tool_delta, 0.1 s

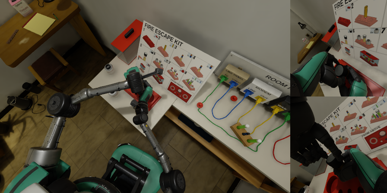R -123 667 322, -52 28 81, 84 -1 54, 3, tips 17 33 123, 19 56 123, 6 47 62, -10 43 56, -22 42 51. L -115 618 309, 0 100 1, 36 1 -93, 27, tips 16 -18 124, 15 -76 126, 6 -44 74, -10 -40 66, -21 -39 60. Base. Camera 754, -12 94 33, 99 13 0

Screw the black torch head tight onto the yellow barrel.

R501500500500500500497t501527488i501482491m500499501r500500500l501499501 L499500500499499498494t500496500i500505500m500500500r500500500l501500499
